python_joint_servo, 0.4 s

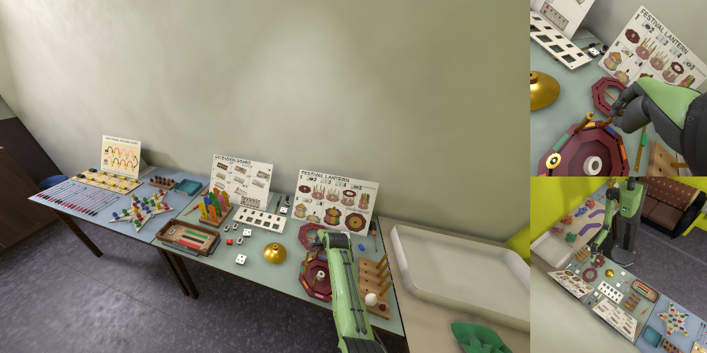R joints 23 3 76 -61 5, 616 -184 898, 1 0 -100, 100 -9 1, 0, tips 15 41 122, 26 50 123, 6 49 123, -10 43 56. Torso joints 837. Base. Camera 133 9 1610, 82 8 -57, 10 -99 0
arm.servo_j([0.393, 0.050, 1.328, -1.073, 0.083])
arm.gripper.move(0.000)
arm.move_thumb(0.015, 0.041, 0.122)
arm.move_index(0.026, 0.050, 0.123)
arm.move_middle(0.006, 0.049, 0.123)
arm.move_ring(-0.010, 0.043, 0.056)
torso.move(0.837)
base.move(0.000, 0.000, 0.000)

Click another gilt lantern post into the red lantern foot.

arm.servo_j([0.397, 0.051, 1.319, -1.075, 0.081])
arm.move_thumb(0.016, 0.048, 0.120)
arm.move_index(0.023, 0.051, 0.123)
arm.move_middle(0.006, 0.052, 0.123)
arm.move_ring(-0.010, 0.042, 0.059)
base.move(0.000, 0.000, 0.001)
